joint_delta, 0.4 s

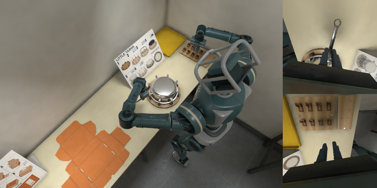R joints 65 63 -64 98 79 -95 102, 459 -357 162, 0 0 -100, -94 -35 0, 18. L joints 97 51 -112 108 90 -73 143, 431 231 131, -1 0 -100, 100 -6 -1, 12. Torso joints 473. Base. Camera -118 596 1381, 40 -27 -88, -64 -76 -6

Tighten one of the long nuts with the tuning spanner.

R500500500500500500500500 L465484491487472530495488 B500500500
